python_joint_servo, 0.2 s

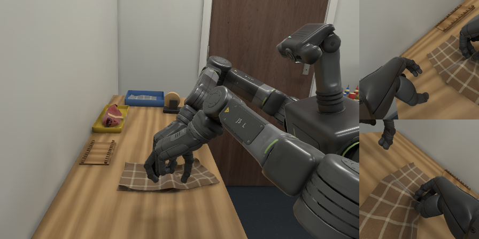R joints 134 39 -110 118 -109 55 -103, 542 -62 820, -1 18 -98, 97 24 3, 0, tips 16 39 123, 24 55 125, 1 51 125, -10 43 56, -22 41 51. L joints 127 43 -89 117 74 -79 72, 540 104 877, 2 -7 -100, -99 11 -2, 52, tips 15 -13 124, 24 -80 125, 6 -80 125, -10 -40 66, -21 -39 59. Torso joints 97. Base. Camera 578 722 1231, -8 -95 -32, -100 7 6
right.servo_j([2.338, 0.686, -1.914, 2.056, -1.900, 0.953, -1.791])
right.gripper.move(0.000)
right.move_thumb(0.016, 0.039, 0.123)
right.move_index(0.024, 0.055, 0.125)
right.move_middle(0.001, 0.051, 0.125)
right.move_ring(-0.010, 0.043, 0.056)
right.move_little(-0.022, 0.041, 0.051)
left.servo_j([2.212, 0.746, -1.553, 2.047, 1.284, -1.376, 1.260])
left.gripper.move(0.052)
left.move_thumb(0.015, -0.013, 0.124)
left.move_index(0.024, -0.080, 0.125)
left.move_middle(0.006, -0.080, 0.125)
left.move_ring(-0.010, -0.040, 0.066)
left.move_little(-0.021, -0.039, 0.059)
torso.move(0.097)
base.move(0.000, 0.000, 0.000)

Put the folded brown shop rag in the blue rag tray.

right.servo_j([2.291, 0.757, -1.896, 2.040, -1.847, 0.833, -1.894])
right.move_thumb(0.018, 0.064, 0.112)
right.move_index(0.021, 0.042, 0.120)
right.move_middle(0.005, 0.039, 0.118)
right.move_little(-0.022, 0.042, 0.051)
left.servo_j([2.212, 0.719, -1.575, 2.054, 1.262, -1.375, 1.310])
left.move_index(0.024, -0.081, 0.125)
torso.move(0.098)
